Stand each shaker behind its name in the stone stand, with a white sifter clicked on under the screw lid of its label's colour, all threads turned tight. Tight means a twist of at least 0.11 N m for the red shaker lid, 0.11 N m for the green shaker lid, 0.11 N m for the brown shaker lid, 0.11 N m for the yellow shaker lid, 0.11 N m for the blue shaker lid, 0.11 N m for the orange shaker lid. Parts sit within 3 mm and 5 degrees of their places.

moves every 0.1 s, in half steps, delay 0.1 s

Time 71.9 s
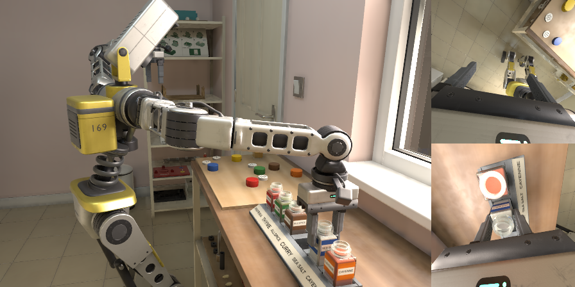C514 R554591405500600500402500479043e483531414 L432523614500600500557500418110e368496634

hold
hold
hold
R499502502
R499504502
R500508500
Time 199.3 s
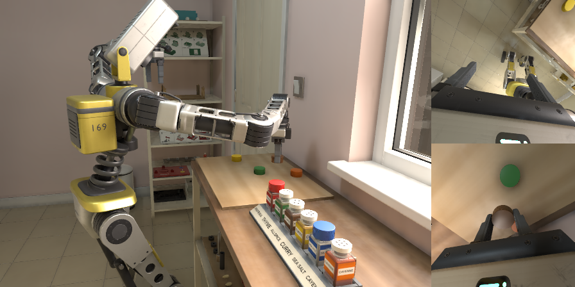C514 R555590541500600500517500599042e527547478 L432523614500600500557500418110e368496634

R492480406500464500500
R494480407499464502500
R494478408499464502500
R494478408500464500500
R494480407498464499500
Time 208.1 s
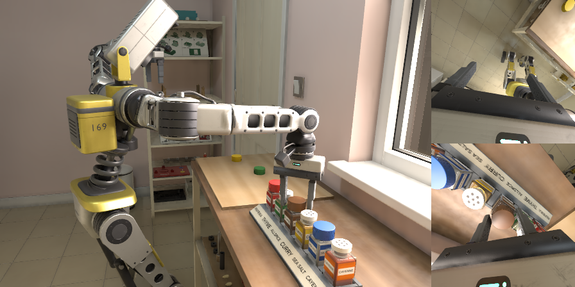C514 R547586437500600500407500537053e479526413 L432522614500600500557500418110e368496634

R500500500500392500500
R500500500500392500500
R500500500500392500500e502504501
R500500500500400500500
R500500500500438500500
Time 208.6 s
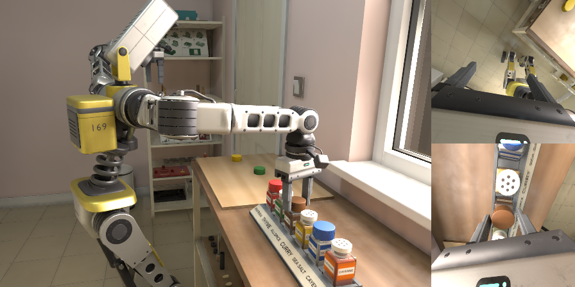C514 R547586437501600500421500439053e479526413 L432523614500600500557500418110e368496634

R500500500500478500500
R500500500
hold
R500500500500502500460
R500500500500500500460
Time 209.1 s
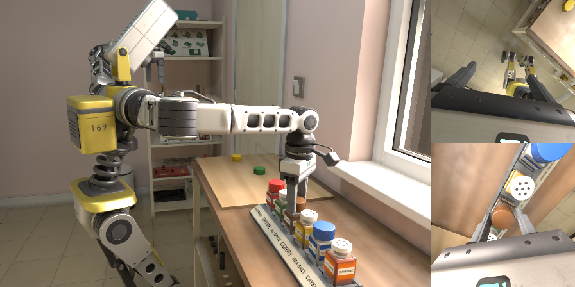C514 R547586437501600500441500419053e479526413 L432523614500600500557500418110e368496634

R500500500500500500460
R500500500500500500490
R500500500500508500490
R500500500500544500490
R500502500500584500500e504502501
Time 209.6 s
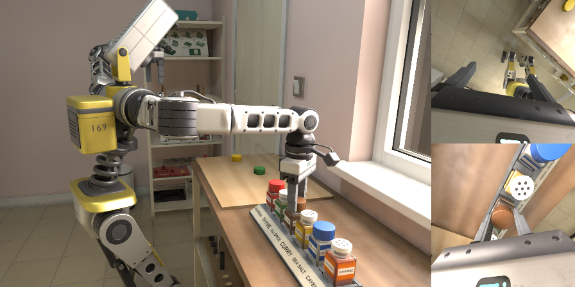C514 R547586437501600500439500420043e479526413 L432523614500600500557500418110e368496634

R500502500500600500500
R500502500500602500500
R500502500500604500500e504500501
R500502500500604500500
R500502500500602500500
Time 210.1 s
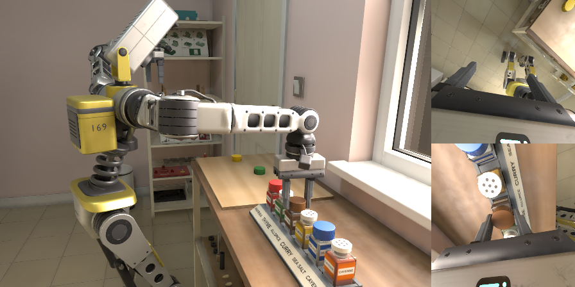C514 R547587437500600499400500499043e479525413 L432523614500600500557500418110e368496634

R500502500500602500500e500502500
R500502500502604501500
R500502500502604501500
R500502500500604500500
R500502500500604500500e502500501
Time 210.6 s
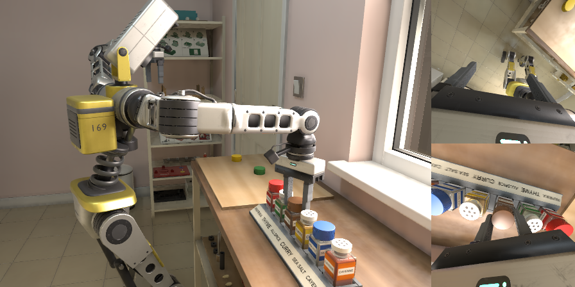C514 R547587437500600500444500583043e480525413 L432523614500600500557500418110e368496634

R500502500502604501500
R500502500502602501500
R500502500500602500500e498500499
R499504502500604500500
R500504500500604500500
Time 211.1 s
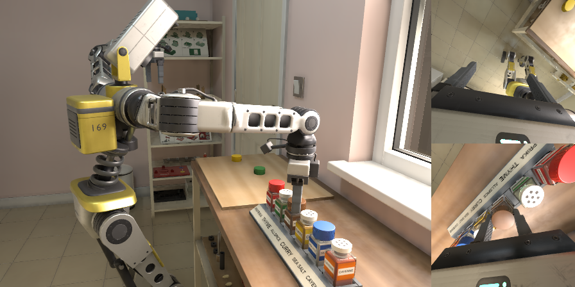C514 R547587437500600500539500592043e480525413 L432523614500600500557500418110e368496634

R500504500500604500500
R500504500500604500500e500500500
R500504500500602500500
R500504500500602500500
R500504500500604500500e500498500
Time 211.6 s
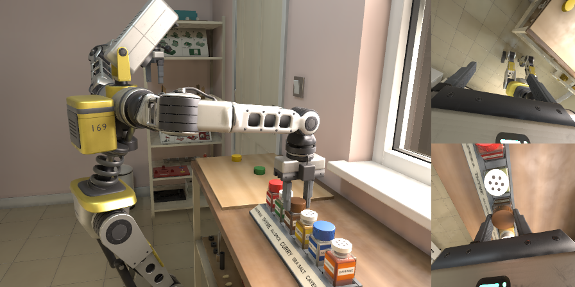C514 R547587437500600500598500517043e480524413 L432523614500600500557500418110e368496634

R500504500500604500500
R500504500500596500500
R500504500500560500500
R500502500500524500500
R500502500500508500500
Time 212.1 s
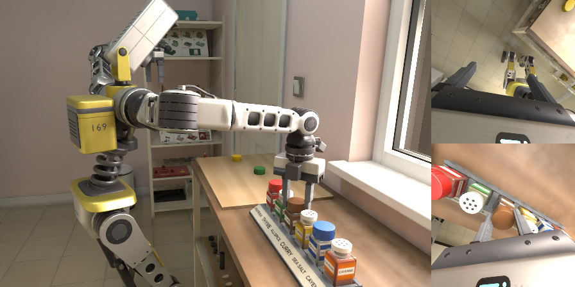C514 R547587437500600500579500439043e480523413 L432523614500600500557500418110e368496634

hold
R500502500500504500513
hold
R500496500
R500476500e497508497
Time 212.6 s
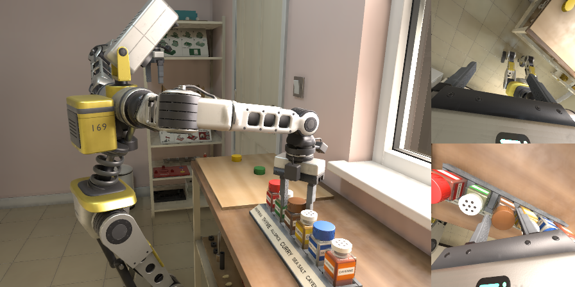C514 R547588437500600500577500437056e480523413 L432523614500600500557500418110e368496634

R500452500e495508496
R499430502500498500500e498500499
R499418510500494500500
R494436540500482500500
R488466569499470502500
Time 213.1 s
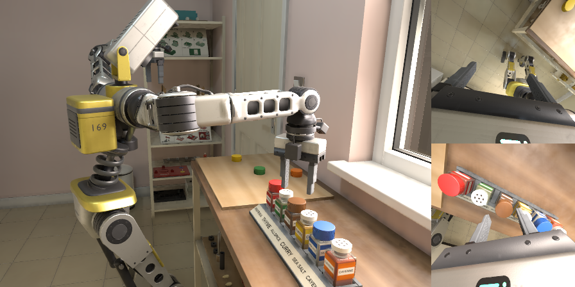C514 R547573438501600500579500438056e479523413 L432523614500600500557500418110e368496634

R485494587499462502500
R485512594500462500500
R485518594500462500500
R485518594502462501500
R485518594502464501500
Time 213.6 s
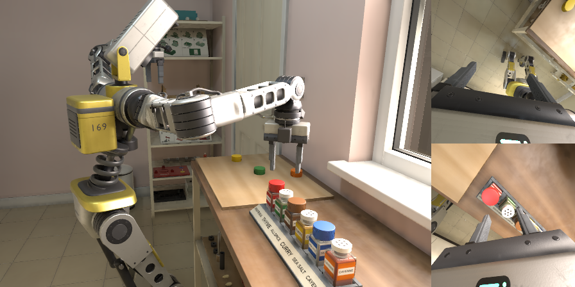C514 R543571461500600500595500467056e487526416 L432523614500600500557500418110e368496634

R485516594500464500500
R483516593500462500500
R483518593502462501500
R485518594502462501500
R485516594500464500500
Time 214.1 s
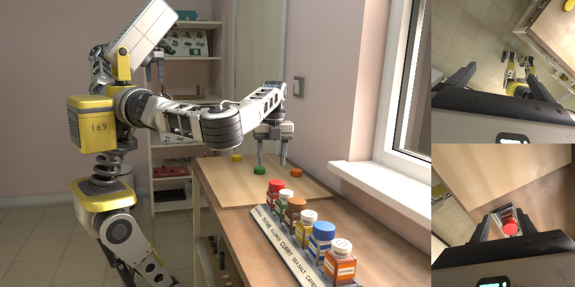C514 R539575487500600500600500503056e502534426 L432523614500600500557500418110e368496634

R485516594500464500500e554530564
R483518593500462500500e551524574
R485518594500462500500
R485518592500464500500
R485516592502464501500
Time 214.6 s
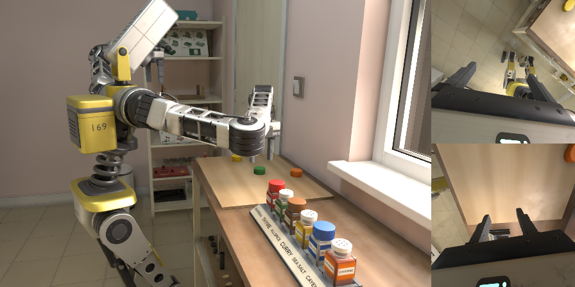C514 R535580513500600500592500539056e518543446 L432522614500600500557500418110e368496634

R483516593502462501500e530510582
R483516593500462500500e526498581
R485516594501464498500e520502587
R485518594502464499500e513508583
R483518591502462501500
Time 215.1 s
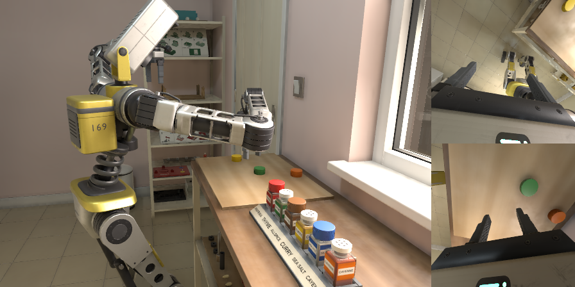C514 R531585539500600500573500569056e526546469 L432523614500600500557500418110e368496634

R485516592500462500500
R485516594500464500500
R483518593502464499500
R485518594502464499500
R485516594500464500500
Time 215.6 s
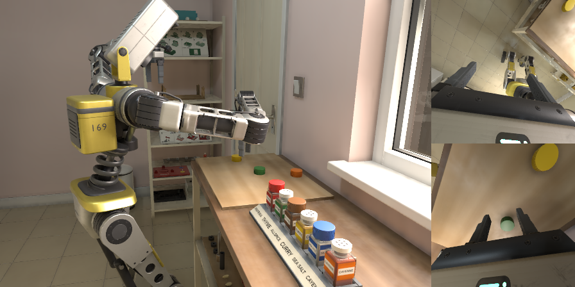C514 R526590565499600500544501590056e526548494 L432523614500600500557500418110e368496634

R485516592500462500500
R485516587502464499500
R486514581502468499500
R491512566502474499500
R493508546502482499500
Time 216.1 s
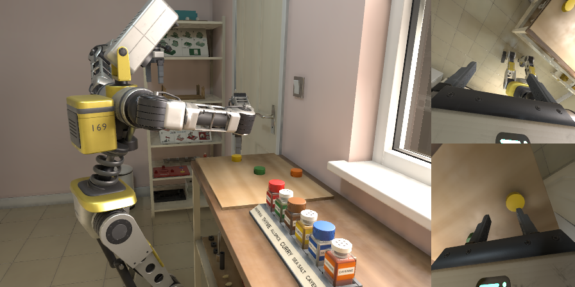C514 R522594590500600499510501599056e517546519 L432523614500600500557500418110e368496634

R498504522
R500500506500498500500
hold
hold
R499520498
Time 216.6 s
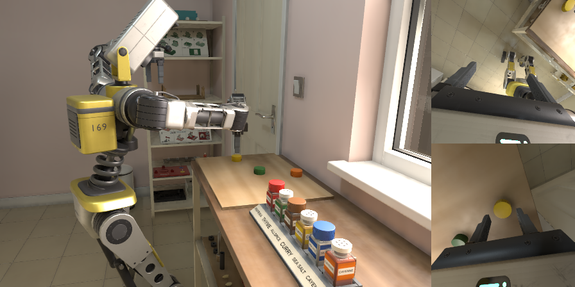C514 R521595596500600500502500600056e513545525 L432523614500600500557500418110e368496634

R499538498
R498542499
R500536500
R500524500
R500514500
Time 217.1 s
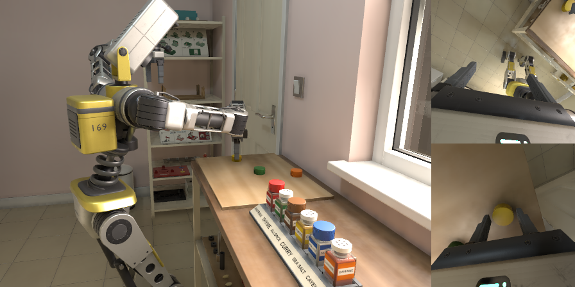C514 R521603596500600500502500600056e513549525 L432523614500600500557500418110e368496634

R500506500
hold
hold
R500500500500500500460
R500500500500500500460
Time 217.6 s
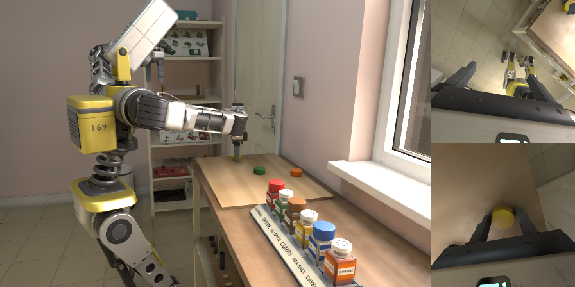C514 R521605596500600500502500600056e513550525 L432523614500600500557500418110e368496634

R500500500500500500460
R500500500500500500490
R500500500500500500490
R500500500500500500490
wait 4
R502478494
R503456482500496500500
R507448454500482500500
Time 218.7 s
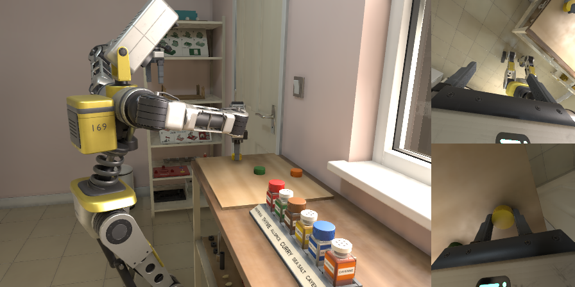C514 R521602595500600500501500600043e513549524 L432523614500600500557500418110e368496634

R513454427500470500500
R516462411499464502500
R516472403499462502500
R517480401499462502500
R518484399498462501500
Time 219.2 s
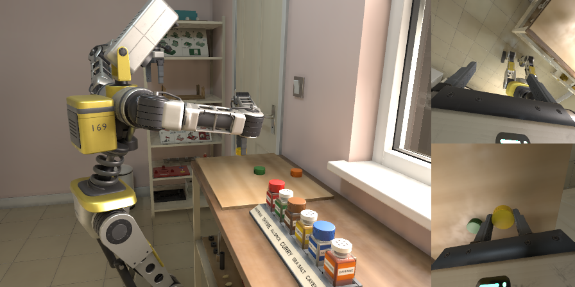C514 R525591573500600501472499596043e524546504 L432523614500600500557500418110e368496634

R518484399498462501500
R518484399498462499500
R518484399500460500500
R517484401499460502500
R517484401498462501500
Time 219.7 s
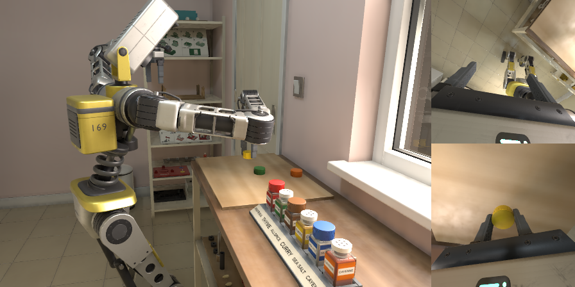C514 R529587545500600501439500579043e527544477 L432523614500600500557500418110e368496634

R518484399498464499500
R518484399500462500500
R519482401499462502500
R519482401499462502500
R517484401498462499500
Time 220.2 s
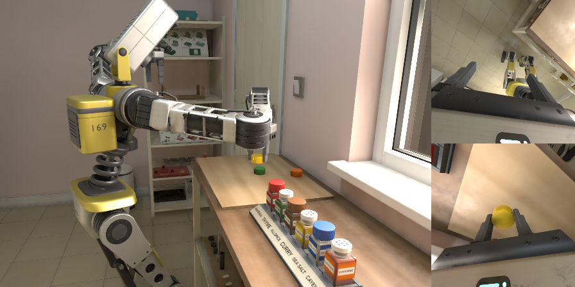C514 R534582517500600500414500552043e520540450 L432523614500600500557500418110e368496634

R517484401498462499500
R517484401500462500500
R519482401500462500500
R517482401500462500500
R517484401498462499500
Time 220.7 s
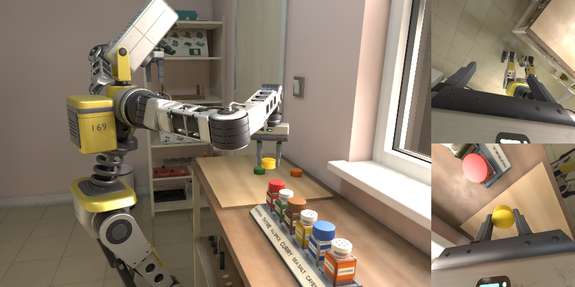C514 R539577489500600500402500518043e505535429 L432523614500600500557500418110e368496634

R519484401498462499500
R519482399499462502500
R518482399500462500500
R517484401498462499500
R519484401498462499500e464496481
